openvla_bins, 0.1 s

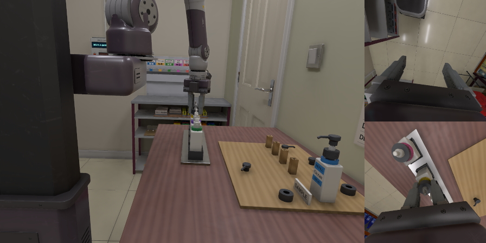R 53 -43 890, -4 97 25, 93 13 -35, 30. L -569 -234 963, -4 97 25, -100 -3 -2, 94. Base. Camera 310, 4 -97 -25

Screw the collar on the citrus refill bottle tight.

128 128 128 128 128 128 108 128 128 128 128 128 128 255 128 128 128
